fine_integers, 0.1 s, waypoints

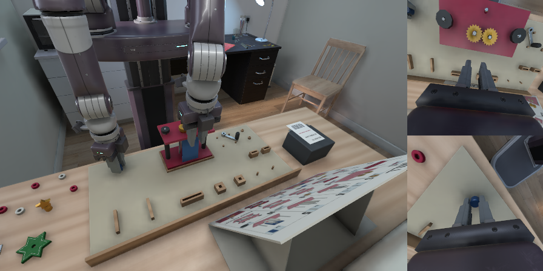R 361 -232 27, 0 0 -100, -86 52 0, 21. L 466 -13 150, -14 0 -99, 2 100 0, 20. Base. Camera 815 -184 497, -67 37 -65, 44 90 5
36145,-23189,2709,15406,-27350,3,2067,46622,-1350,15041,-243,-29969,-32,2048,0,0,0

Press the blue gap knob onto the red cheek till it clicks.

36170,-23118,2702,15523,-27306,53,0,46656,-1281,15025,-271,-29948,8,2048,39,29,7
